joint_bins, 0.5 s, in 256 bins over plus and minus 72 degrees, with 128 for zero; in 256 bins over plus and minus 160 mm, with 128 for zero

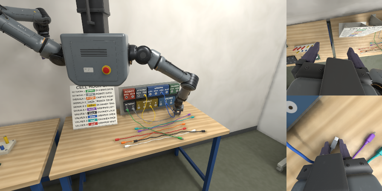R joints -4 63 -32 77 -16 -15 79, 423 -572 18, 52 -11 -85, -21 -98 0, 34. L joints 38 137 -11 135 -77 47 123, 243 438 572, 10 -1 -99, 2 -100 2, 94. Torso joints 589. Base. Camera -850 -263 714, 93 2 -38, 2 -100 0

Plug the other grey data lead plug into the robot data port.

128 128 128 128 128 128 128 0 128 128 128 128 128 128 128 255 128 128 128 128
